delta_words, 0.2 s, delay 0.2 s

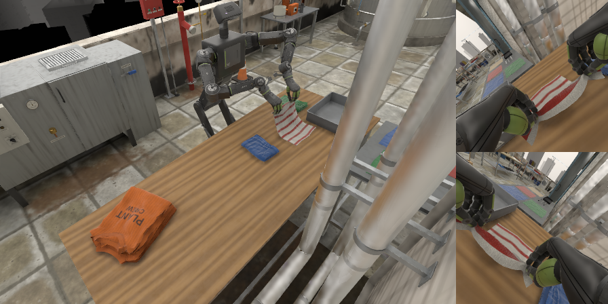R 281 941 1384, 13 99 2, 80 -9 -59, 0, tips 16 45 122, 21 59 126, 4 56 124, -13 52 121, -27 54 109. L 396 938 1502, -3 99 -14, -58 9 81, 0, tips 16 -45 122, 20 -59 125, 3 -56 124, -12 -53 122, -28 -55 109. Base. Camera 1113, -3 68 73, 100 4 0

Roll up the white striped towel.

R left 27 up 45 away 27 tipright 1t503522489i499482493m501495498r500501500l500500500 L left 26 up 43 away 27 tipnear 1 tipright 1t502479489i500517494m501506497r500499500 B500500500
